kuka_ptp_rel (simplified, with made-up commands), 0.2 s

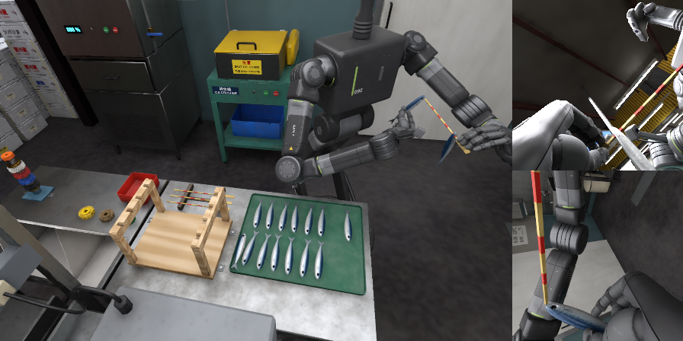R joints 31 29 -45 121 113 -65 84, 219 55 291, -73 60 34, 24 68 -69, 8, tips 16 30 124, 16 61 126, 6 45 63, -10 43 56, -22 42 51. L joints 56 19 -47 58 -16 90 87, 456 17 329, -37 -91 -18, 20 11 -97, 0, tips 16 -43 124, 21 -57 126, 5 -54 125, -12 -51 121, -27 -51 110. Torso joints 380. Base. Camera 834 -751 876, -69 26 -68, 41 91 -7

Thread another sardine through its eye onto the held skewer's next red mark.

R: PTP_REL {A1 0.25, A2 0.08, A3 -0.03, A4 -0.19, A5 0.24, A6 -0.27, A7 0.37}
R: GRIP(0.0)
L: PTP_REL {A1 0.49, A2 -0.77, A3 0.25, A4 -1.55, A5 -0.34, A6 2.03, A7 -1.95}
